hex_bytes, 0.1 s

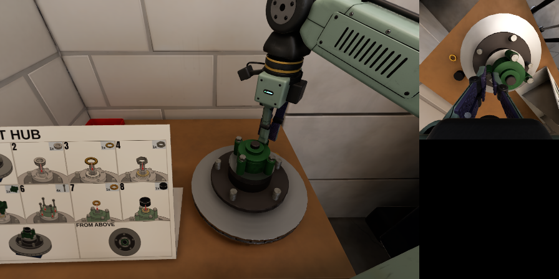R 131 281 353, 0 100 0, -62 -1 -79, 11. Base. Camera 488, 0 65 76, 100 0 0

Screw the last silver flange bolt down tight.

8008008007FF80359AD1C800800800
